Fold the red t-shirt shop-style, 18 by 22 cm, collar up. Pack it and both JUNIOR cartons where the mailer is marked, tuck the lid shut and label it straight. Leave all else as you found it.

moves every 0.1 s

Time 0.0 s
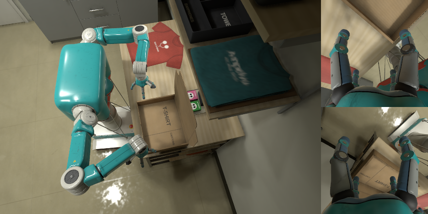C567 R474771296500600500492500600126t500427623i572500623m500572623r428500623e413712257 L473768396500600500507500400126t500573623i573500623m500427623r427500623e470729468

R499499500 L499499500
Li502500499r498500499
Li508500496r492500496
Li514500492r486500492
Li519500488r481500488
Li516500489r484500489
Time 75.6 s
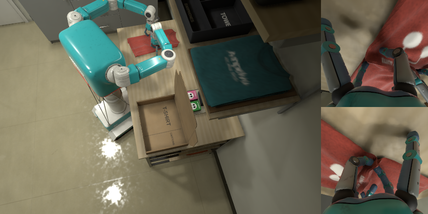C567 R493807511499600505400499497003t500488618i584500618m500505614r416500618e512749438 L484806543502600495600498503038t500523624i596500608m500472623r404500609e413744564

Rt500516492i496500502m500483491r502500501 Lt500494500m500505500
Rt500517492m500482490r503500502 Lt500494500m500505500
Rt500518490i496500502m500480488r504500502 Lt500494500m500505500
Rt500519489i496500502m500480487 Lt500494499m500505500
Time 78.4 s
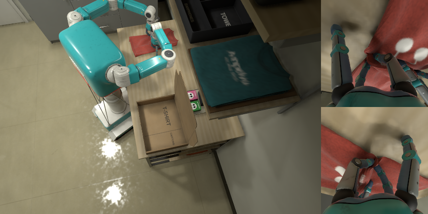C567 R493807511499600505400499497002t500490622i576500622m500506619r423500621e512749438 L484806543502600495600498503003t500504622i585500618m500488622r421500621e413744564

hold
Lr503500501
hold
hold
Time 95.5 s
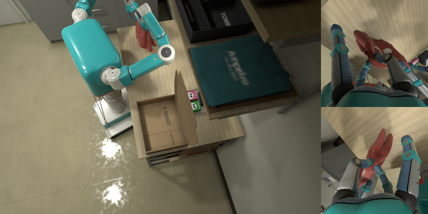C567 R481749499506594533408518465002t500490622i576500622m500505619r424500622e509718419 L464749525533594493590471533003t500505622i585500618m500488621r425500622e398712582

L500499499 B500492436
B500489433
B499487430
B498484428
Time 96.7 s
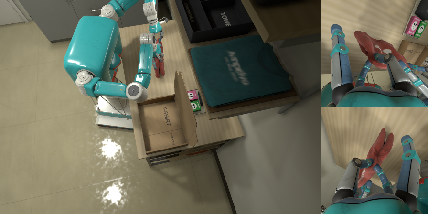C567 R496749440525594522407518531001t500490622i576500622m500505618r424500622e467718360 L499749471522594474591471470003t500504622i585500618m500488621r425500622e484712556

B505459440
B506456458
B506454469
B505452479
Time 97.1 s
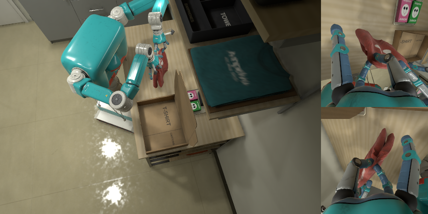C567 R494749421529594517415518549001t500490622i576500622m500505618r424500622e450718348 L503749451516594470583471452003t500504622i585500618m500488621r425500622e505712537

L500499500 B504451486
B503450485
B503449488
B503448494
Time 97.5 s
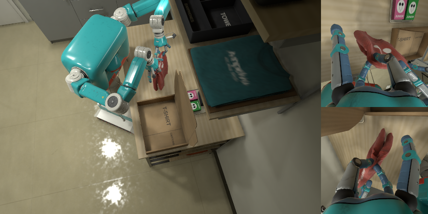C567 R494749416530594515417518554001t500490622i576500622m500504618r424500622e446718346 L504749445515594470580471448003t500504622i585500618m500488621r425500622e511712532

R500499501
R499499502500499500500
hold
R499498500500500500500
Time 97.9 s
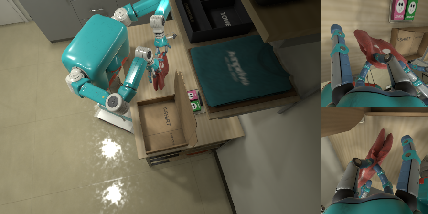C567 R494749416530594516417518552001t500490622i576500622m500504618r424500622e447718346 L504749446515594470580471448003t500504622i585500618m500488621r425500622e511712532

hold
hold
hold
hold
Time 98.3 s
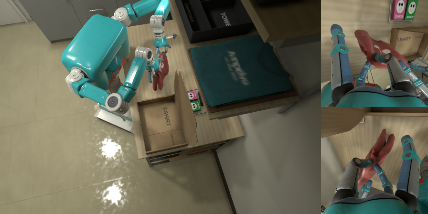C567 R495749416530594515417518553001t500490622i576500622m500504618r424500622e447718346 L504749446515594470580471448003t500504622i585500618m500488621r425500622e511712532

B500500500
hold
hold
R498498502 L499498502
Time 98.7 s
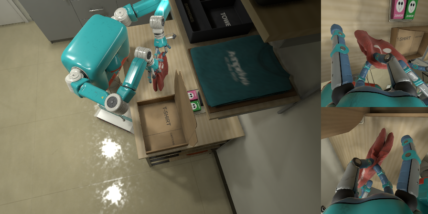C567 R494749416530594515417518553001t500490622i576500622m500504618r424500622e446718346 L504749445514594470580471448003t500504622i585500618m500488621r425500622e511712532

R500499502 L500499502
hold
hold
hold
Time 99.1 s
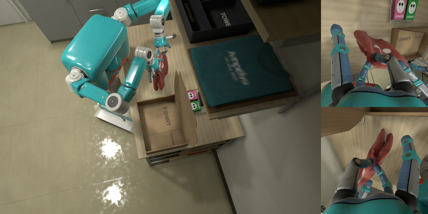C567 R494749417530594515417518553001t500490622i576500622m500504618r424500622e446718346 L504749446515594470580471448003t500504622i585500618m500488621r425500622e510712533

hold
R499499499 L500499499
L499498499
hold
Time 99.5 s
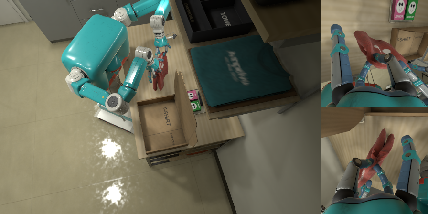C567 R494749416530594515417518553001t500490622i576500622m500504618r424500622e446718346 L504749446515594470580471448003t500504622i585500618m500488621r425500622e511712532

hold
hold
hold
hold
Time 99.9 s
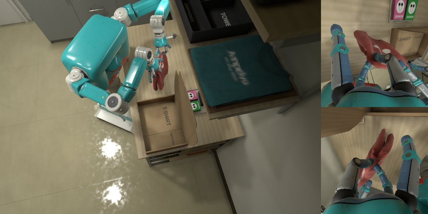C567 R494749416530594515417518553001t500490622i576500622m500504618r424500622e447718346 L504749446515594470580471448003t500504622i585500618m500488621r425500622e511712532

hold
hold
hold
hold
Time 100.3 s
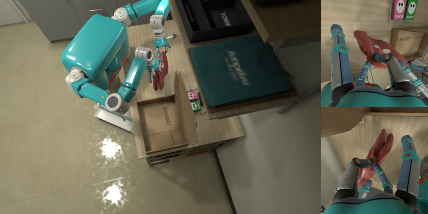C567 R494749416530594515417518553001t500490622i576500622m500504618r424500622e447718346 L504749446515594470580471448003t500504622i585500618m500488621r425500622e511712532

hold
R499497500 L498498500
R499496499500499499500 L498497499499499499500
R499495497500498499500 L497495498499498499500
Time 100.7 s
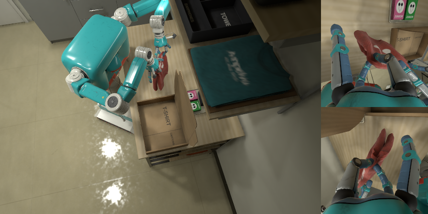C567 R494748416530594516417518552001t500490622i576500622m500504618r424500622e446718346 L504748445515594469581470449003t500504622i585500618m500488621r425500622e511712532

R499493495500497498500 L496493497499497499500
R499491493500496498500 L494491495499497498500
R499490492500495498500 L493490493499496498500
R499488490501494497500 L493488491498495498500
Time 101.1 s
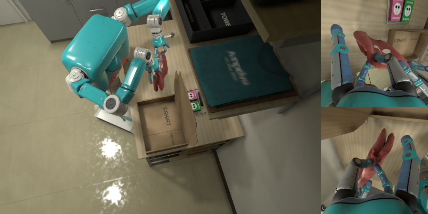C567 R494745413532593518414520547001t500490622i576500622m500504618r424500622e444718343 L502745443519593469582468453003t500504622i585500618m500489621r425500622e510710529

R499487488501494496500 L493487490498494497500
R500486486501493496500 L492486488498493496500
R501486485500492496500 L492486486498493496500
R501487484500492496500 L494487484498493496500
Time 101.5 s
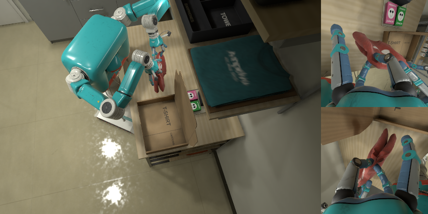C567 R495741408534591522411524539001t500490622i576500622m500504618r424500622e441718338 L500741439526591468585463462003t500505622i585500618m500489621r425500622e510705522

R502490483501492496500 L495489484498493496500
R503493482501493496500 L495492483498494496500
R503495482501493496500 L496495482498494497500
R504496482501493496500 L497497482498494497500
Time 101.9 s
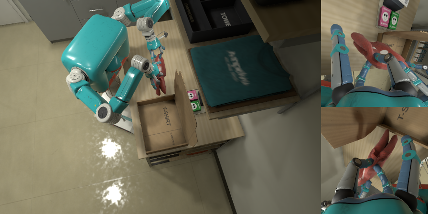C567 R496737400538588528409530528001t500490622i576500622m500504618r424500622e436720333 L498737430534589469586457472003t500505622i585500618m500489621r425500622e509701513

R505498480501494497500 L498498481499495496500
R506498479501494497500 L500497480499495496500
R506498479501494496500 L500497479499494496500
R507498478501494496500 L501498478499495496500
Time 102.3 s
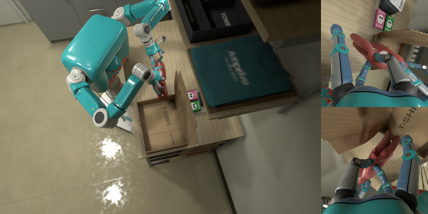C567 R499737391539586533408534520001t500490622i576500622m500504618r424500622e432723328 L498737422542586471586452480002t500505622i585500618m500489621r425500622e507699503

R508498477501494497500 L501498477499495497500
R508499478501495497500 L502499477499495497500
R508499478501495497500 L503498477499496497500
R508498477500495497500 L503498477499496497500
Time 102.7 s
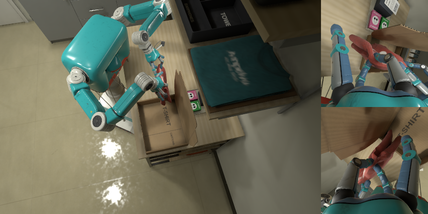C567 R503737381540584537408538513001t500490622i576500622m500504618r424500622e429726325 L500736411548584473584448487002t500505623i585500618m500489621r425500622e504698492

R507498477500496497500 L504498477500497497500
R507499478501497497500 L504499478500498497500
R507499478501498498500 L504499478500498497500
R507498477500498498500 L506498477500498498500
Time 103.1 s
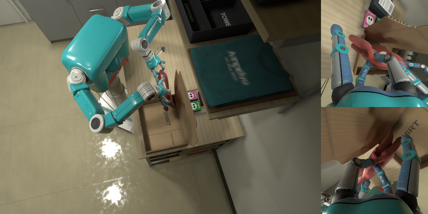C567 R507737371541582540409541508001t500490622i576500622m500504618r424500622e427728323 L502737401552582476583445490002t500505623i585500618m500489620r425500622e500698482

R508498476 L507498476500498498500
R509499475500499498500 L507499474
R509500474500499498500 L508499473500499498500
R509500474500499499500 L509500474
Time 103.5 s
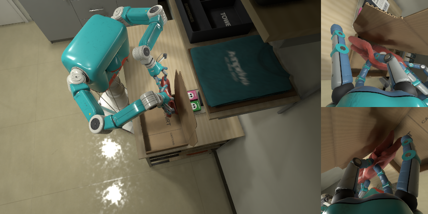C567 R511737360543581541410544507001t500490622i576500622m500504618r424500622e426729323 L505737390554581477582443492002t500505623i585500618m500489620r425500622e496700472

R509500476500499499500 L508500476500499499500
R510500480500499498500 L508500480499499499500
R509500485 L508500484499499498500
R507501491500500498500 L507501490500500498500
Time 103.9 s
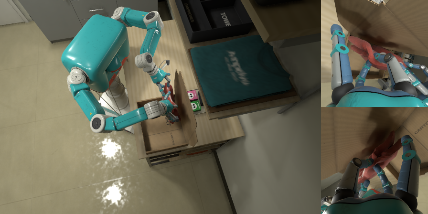C567 R515737350543580542411545505001t500490622i576500622m500504618r424500622e428728324 L510737381556580478581441493002t500505623i585500618m500489620r425500622e491702464

R506503496 L506503496500500498500
R505507499500500498500 L505508500500500498500
R505512501500500498500 L504512501500500498500
R503515501 L503514501500500498500
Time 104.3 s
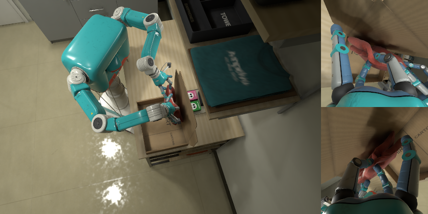C567 R518741349545579542412548506001t500490622i576500622m500504618r424500622e429731324 L512741380558578478579439493002t500505623i585500618m500489620r425500622e491705463

R502514502500500499500 L502514501
R502511502 L502512502500500499500
R501509502500500499500 L501509502
R500506501 L500506501
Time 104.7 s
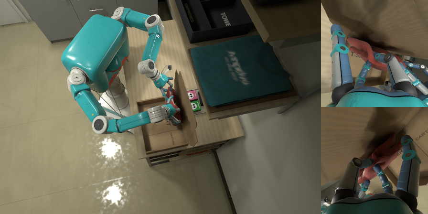C567 R520747350546578542413549506001t500490622i576500622m500504618r424500622e428734324 L513747380559578478578438493002t500505623i585500618m500489620r425500622e493707464

R500503500501500499500 L500503501
hold
hold
L499498500
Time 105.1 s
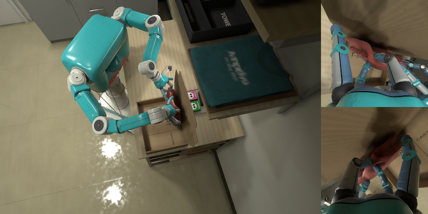C567 R520748350547577543413549506001t500490622i576500622m500504618r424500622e428735324 L514748380559578478578438493002t500505623i585500618m500489620r425500622e493708464

hold
hold
hold
hold
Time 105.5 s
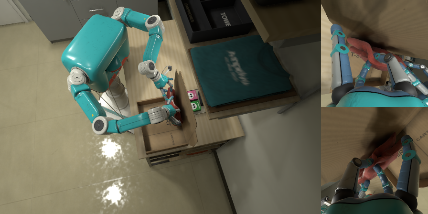C567 R520748350547577543413549506001t500490622i576500622m500504618r424500622e428735324 L514748380559578478578438493002t500505623i585500618m500489620r425500622e493708464

hold
hold
hold
R499500500 L499500500
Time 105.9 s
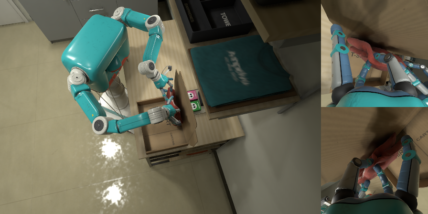C567 R520748350547577543413549506001t500490622i576500622m500504618r424500622e428735324 L514748380559578478578438493002t500505623i585500618m500489620r425500622e493708464

R499501500 L499501500
R499504499 L500504499
R499507499 L499507499
R499509499 L499510499
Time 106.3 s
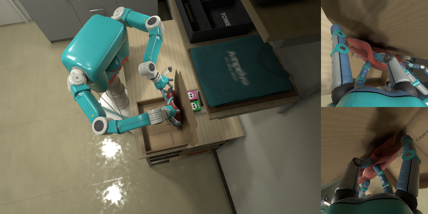C567 R520750349547577543413549506001t500490622i576500622m500504618r424500622e428736323 L514750380559578478578438493002t500505623i585500618m500489620r425500622e493709463

R499511500 L499511500
R498511504 L498511504
R497511507 L497510507
R496509508499500500500 L496509508501500500500
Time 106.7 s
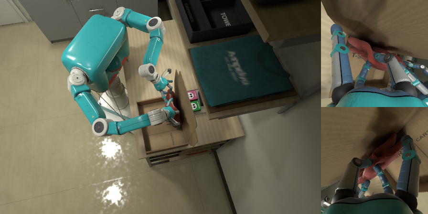C567 R520756350547577543413549506001t500490622i576500622m500504618r424500622e426740322 L513756381559577478578438493002t500505623i585500618m500489620r425500622e495711464

R494508508499500501500 L494509508
R492508507499500502500 L492509507500499502500
R490509505499501502500 L490508506500499503500
R489508503498501502500 L489507503501499503500
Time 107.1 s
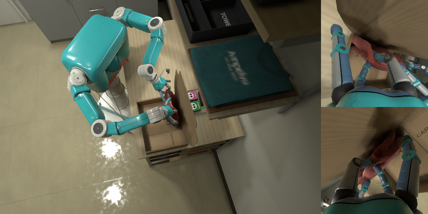C567 R517760353545579541412547506001t500490622i576500622m500504618r424500622e424742321 L511760384558579479580440493002t500505623i585500618m500489620r425500622e496713466

R490508501498500502500 L490508501501499503500
R491508500499500503500 L490509500500499503500
R491508500499501503500 L491509499500500503500
R490508500499500503500 L491508499500500503500
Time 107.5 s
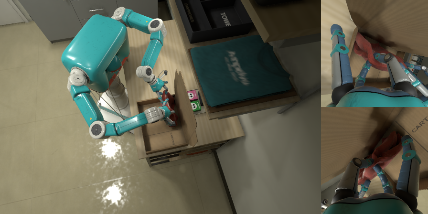C567 R513765353542582539410544506001t500490622i576500622m500504618r424500622e422743320 L507765383554582481582444493002t500505623i585500618m500489620r425500622e496715464

R490508499499500502500 L490507499500500503500
R490508499498500503500 L490508499500499503500
R490508499498500503500 L490509499500499503500e498503497
R490508499499500503500 L490509499500500503500
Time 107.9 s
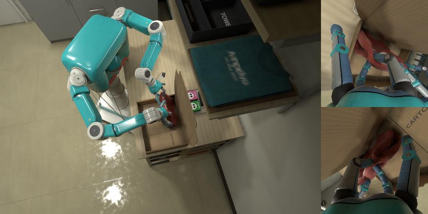C567 R509769353539584537409540505001t500490622i576500622m500504618r424500622e419744318 L503769383550584481585448494002t500505623i585500618m500489620r425500622e496717463

R490509499499501503500 L490508499500500503500
R490508499498501503500 L490508498500499504500
R489508498498500503500 L490508498500499504500
R489508498499500504500 L489508498500500504500
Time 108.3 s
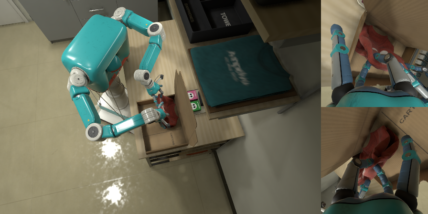C567 R504773352535587535407536505001t500490622i576500622m500504618r424500622e417745317 L498773382546587482588452494002t500505622i585500618m500489621r425500622e495719461

R489508498499500504500 L489508498499500504500
R490508498498500504500 L490509497499500504500
R490509497498500504500 L490509497500500504500
R490508497499500503500 L490507497500500504500
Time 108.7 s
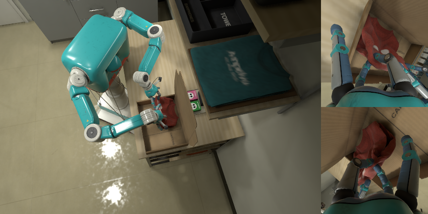C567 R500778351530590533405530504001t500490622i576500622m500505618r424500622e415745316 L494778381541589481590458494002t500504622i585500618m500489621r425500622e495722460

R492505498499500503500 L492505498500500503500
R494502499 L495503499
R497500499500500501500 L497501499500500501500
R498500499
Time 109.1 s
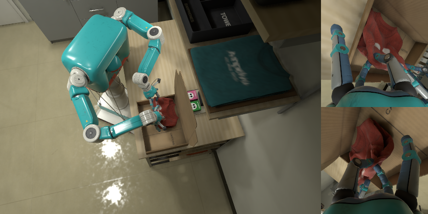C567 R498780350527591532404527504001t500490622i576500622m500505618r424500622e414746316 L492780380538591481592461494002t500504622i585500618m500489621r425500622e494723459

hold
hold
hold
R498499501 L498500500500499501500
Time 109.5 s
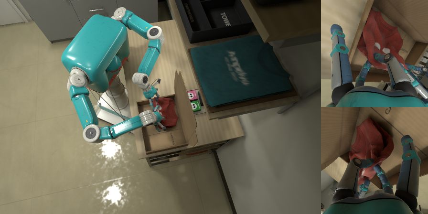C567 R498780349527591532404527504001t500490622i576500622m500505618r424500622e414746316 L492780380538591481592461494002t500504622i585500618m500489621r425500622e494724459

R497501500499500502500 L496501500500499502500
R494503499498500504500 L494504500499500503500
R492505499498500505500 L492506499499500505500
R490508499498501505500 L490507498500500507500
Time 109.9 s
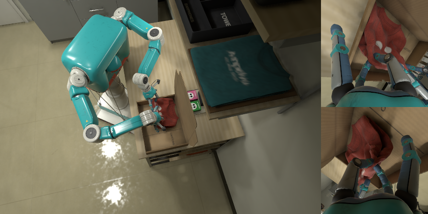C567 R495782349523593530403523504001t500490622i576500622m500505618r424500622e414745316 L490782380533592481594465495002t500504622i585500618m500489621r425500622e494725459

R489509499497501506500 L489508498500500507500
R488509499497500507500 L489509499500499507500
R489508499497500507500 L489509499500499508500
R489508498497500507500 L489509498500500508500
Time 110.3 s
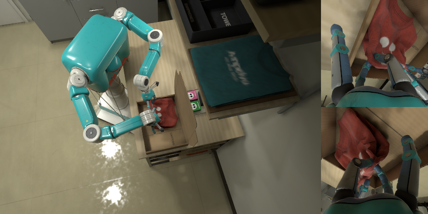C567 R491787348514596526401513504001t500490622i576500622m500505619r424500622e414746316 L485787379523596482597476496002t500504622i585500618m500489621r425500622e494729458

R489508499497500507500m500478483 L489508498500500508500
R489508499497500508500 L489508499500500508500
R490508499497500507500 L490508499499500507500
R490508498497500507500 L490508499499500507500
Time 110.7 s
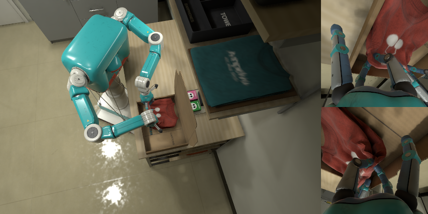C567 R486791347503598522400502504001t500490622i576500622m500505619r424500622e415746316 L480791378512598481599487496002t500504622i585500618m500489621r425500622e494734458

R489508498497500507500 L489508499500500508500
R490507499497500507500 L490508499500500508500
R490508499497500507500 L490507499500500507500
R492507499497500506500 L491506500500500507500
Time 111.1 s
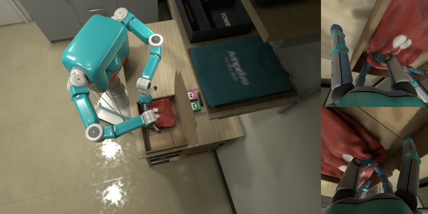C567 R482795347494598518400493504001t500490622i576500622m500505619r424500622e416746317 L476795377501598481600498496002t500504622i585500618m500488621r425500622e494738458

R493505499498500505500 L493505500499500506500
R495503499499500504500 L495504500499500504500
R496501500499500503500m500477482 L496502500500500502500
hold
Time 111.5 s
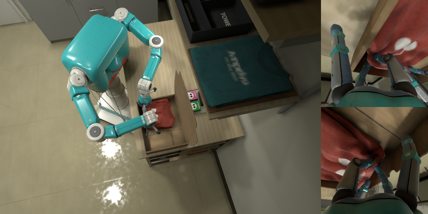C567 R479797346486598515401486504001t500490622i576500622m500505619r424500622e417747317 L473797377494598481600505496003t500504622i585500618m500488621r425500622e494741458

hold
hold
hold
R499499500t500516489i502500499m500481486r498500499 Lt500483487i501500499m500524483r497500499
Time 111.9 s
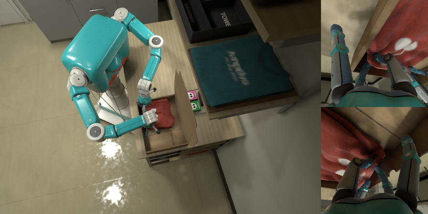C567 R479797346486598515401486504001t500490622i576500622m500505619r424500622e417747317 L473797377494598481600505496003t500504622i585500618m500488621r425500622e494741458

Rt500505496i510500495m500495496r490500494 Lt500497495i506500495m500511493r491500496
Rt500492501i518500489m500511503r485500491 Lt500513500m500495500r485500491
Rt500489502i517500489m500516504r485500491 Lt500517501i513500490m500490502r485500491
Rt500488502i511500492m500518504r489500492 Lt500517501i512500490m500487503r489500492
